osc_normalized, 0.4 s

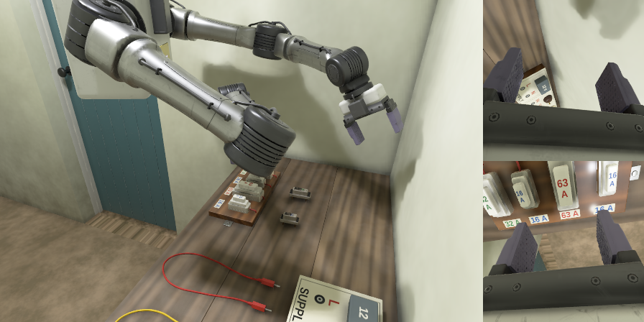R 313 -60 163, 14 -5 -99, -37 -93 -1, 70. L 641 -188 287, 46 -32 -82, 64 -52 56, 86. Base. Camera 324 -851 570, -1 88 -48, 100 1 -1

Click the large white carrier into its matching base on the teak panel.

[-0.019, 0.007, 0.059, 0.000, 0.000, 0.000, -0.50, 0.000, 0.000, 0.000, 0.000, 0.000, 0.000, -0.84, 0.000, 0.000, 0.000]
